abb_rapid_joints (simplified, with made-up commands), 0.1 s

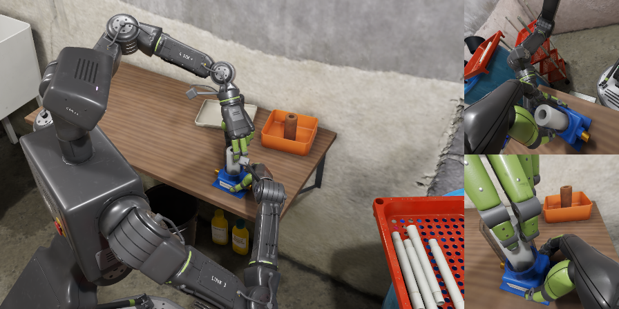R joints 35 30 -43 105 65 -54 38, 460 10 28, -25 68 -69, 93 37 2, 63, tips 16 4 126, 24 82 126, 6 82 125, -10 43 56, -22 42 51. L joints 116 27 -121 92 -32 51 116, 448 33 134, 0 1 -100, 21 98 1, 50, tips 16 -14 124, 24 -79 125, 6 -79 125, -10 -40 61, -21 -41 55. Torso joints 335. Base. Camera -158 -826 1063, 43 61 -67, 81 -58 -1
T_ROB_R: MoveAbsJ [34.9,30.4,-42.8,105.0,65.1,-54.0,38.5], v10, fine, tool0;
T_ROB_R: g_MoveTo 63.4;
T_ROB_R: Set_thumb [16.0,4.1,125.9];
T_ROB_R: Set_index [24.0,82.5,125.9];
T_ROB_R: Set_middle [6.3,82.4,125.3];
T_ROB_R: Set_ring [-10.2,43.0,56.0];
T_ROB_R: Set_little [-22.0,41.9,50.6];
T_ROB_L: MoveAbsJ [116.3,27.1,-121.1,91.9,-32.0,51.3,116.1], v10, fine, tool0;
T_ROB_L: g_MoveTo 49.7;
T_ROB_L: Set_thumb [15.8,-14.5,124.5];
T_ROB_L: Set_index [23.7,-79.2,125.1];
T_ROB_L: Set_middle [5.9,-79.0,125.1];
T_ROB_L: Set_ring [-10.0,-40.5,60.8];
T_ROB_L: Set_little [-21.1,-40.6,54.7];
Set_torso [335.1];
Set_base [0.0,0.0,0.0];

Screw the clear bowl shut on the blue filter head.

T_ROB_R: MoveAbsJ [34.9,30.3,-42.9,104.9,65.2,-54.2,38.6], v30, fine, tool0;
T_ROB_R: g_MoveTo 48.3;
T_ROB_R: Set_thumb [19.3,41.2,121.9];
T_ROB_R: Set_index [21.7,59.9,121.7];
T_ROB_R: Set_middle [4.6,63.7,120.3];
T_ROB_R: Set_ring [-10.6,42.4,55.8];
T_ROB_R: Set_little [-21.6,41.9,50.5];
T_ROB_L: MoveAbsJ [109.6,20.6,-114.5,78.0,-30.3,73.4,92.7], v600, fine, tool0;
T_ROB_L: g_MoveTo 34.8;
T_ROB_L: Set_thumb [19.3,-58.6,109.3];
T_ROB_L: Set_index [21.5,-57.2,120.1];
T_ROB_L: Set_middle [5.7,-56.0,118.0];
T_ROB_L: Set_ring [-10.0,-40.5,58.6];
T_ROB_L: Set_little [-21.1,-40.4,53.5];
Set_base [0.1,-0.1,0.0];
